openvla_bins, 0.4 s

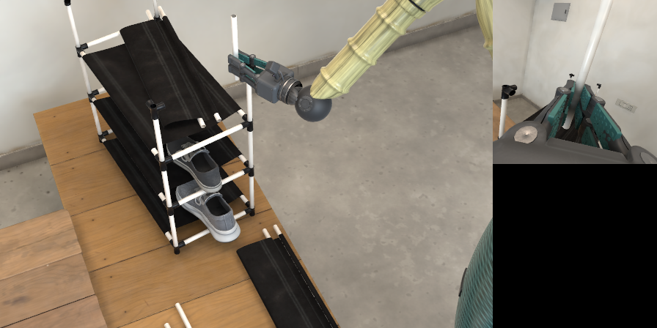R -22 -251 1782, -77 -47 42, 63 -59 50, 13. Camera 1872, -2 -67 -75

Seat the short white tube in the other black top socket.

174 113 148 128 128 128 0
